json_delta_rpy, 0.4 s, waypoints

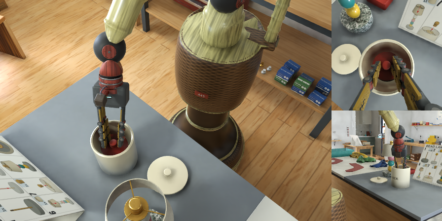R 639 -142 117, 44 13 -89, 28 -96 0, 32. Camera 973 188 867, -53 -25 -81, -41 91 -1

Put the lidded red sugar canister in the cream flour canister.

{"arm": {"position": {"x": 0.4, "y": 0.0, "z": 16.5}, "rotation": {"roll": 0.3, "pitch": 0.2, "yaw": 0.0}, "grip": 0.24}}
